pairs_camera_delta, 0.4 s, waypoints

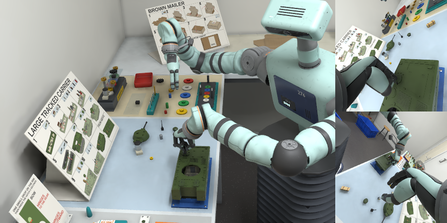R 30 -101 1546, 9 85 52, -5 52 -85, 26, tips 12 20 104, 18 59 105, 4 59 106. L 55 134 1384, 8 85 52, 74 30 -60, 0, tips 18 -37 68, 15 -39 104, 5 -37 62. Base. Camera 919, -9 -85 -52

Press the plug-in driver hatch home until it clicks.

R: position x=-1 y=+0 z=+0 grip=+1 thumb thumb_x=+0 thumb_y=+0 thumb_z=+0 index index_x=+0 index_y=-1 index_z=+0 middle middle_x=+0 middle_y=+1 middle_z=-1 | L: position x=+3 y=+13 z=+8 rotation rx=-0.1 ry=+0.2 rz=-0.2 thumb thumb_x=+0 thumb_y=+0 thumb_z=+1 index index_x=+0 index_y=-1 index_z=+0 middle middle_x=+0 middle_y=+0 middle_z=+0 | base forward=+0 left=+0 turn_left=+0.0
